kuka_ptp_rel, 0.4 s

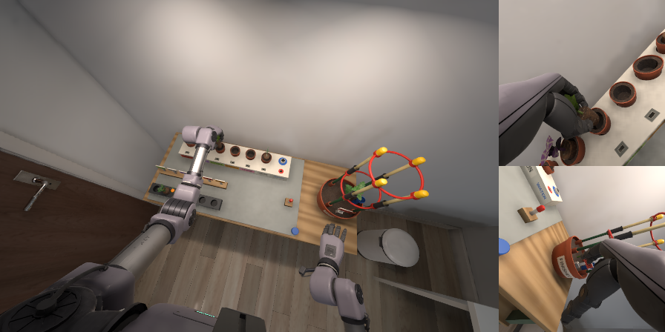R joints -43 22 133 150 47 -160, 281 -313 171, 24 -51 -83, 97 11 21, 96, tips 15 -12 123, 26 105 124, 5 106 125, -16 106 122, -40 102 103. L joints 29 5 65 16 -58 -20, 638 286 154, 1 1 -100, -97 26 0, 24, tips 16 -25 124, 22 -64 126, 5 -65 125, -12 -59 122, -31 -60 109. Torso joints 674. Base. Camera 217 14 924, 39 9 -92, 23 -97 0

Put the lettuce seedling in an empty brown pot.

L: PTP_REL {A1 0.98, A2 -0.64, A3 -6.70, A4 -0.77, A5 5.89, A6 -1.59}
L: GRIP(9.0)
L: SET_thumb({thumb_x -1.0, thumb_y -0.3, thumb_z -0.7})
